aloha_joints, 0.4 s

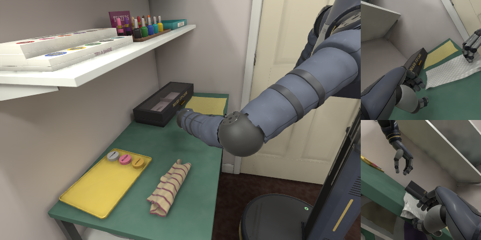R joints 8 33 -77 95 -83 -62 116, 421 -75 470, 75 15 -64, 63 12 77, 26, tips 15 25 125, 21 66 126, 4 66 126, -12 69 121, -28 71 109. L joints 51 42 -80 84 123 -20 -69, 558 74 540, 19 -38 -91, -40 81 -42, 20, tips 15 -29 124, 21 -64 125, 4 -65 125, -13 -65 122, -28 -67 109. Torso joints 785. Base. Camera 230 784 1021, 40 -77 -50, -90 -44 -6
[0.890, 0.725, -1.402, 1.460, 2.151, -0.344, -1.197, 0.21, 0.015, -0.029, 0.124, 0.021, -0.064, 0.125, 0.004, -0.065, 0.125, -0.013, -0.065, 0.122, -0.028, -0.067, 0.109, 0.147, 0.575, -1.337, 1.658, -1.455, -1.077, 2.030, 0.27, 0.015, 0.025, 0.125, 0.021, 0.066, 0.126, 0.004, 0.066, 0.126, -0.012, 0.069, 0.121, -0.028, 0.071, 0.109, 0.785, 0.000, 0.000, 0.000]

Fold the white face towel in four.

[0.890, 0.725, -1.403, 1.460, 2.151, -0.344, -1.197, 0.21, 0.015, -0.029, 0.124, 0.021, -0.065, 0.125, 0.004, -0.065, 0.125, -0.013, -0.065, 0.122, -0.028, -0.067, 0.109, 0.140, 0.585, -1.335, 1.680, -1.453, -1.080, 2.018, 0.10, 0.015, 0.034, 0.125, 0.021, 0.057, 0.126, 0.004, 0.056, 0.126, -0.012, 0.063, 0.121, -0.028, 0.062, 0.109, 0.785, 0.000, 0.000, 0.000]
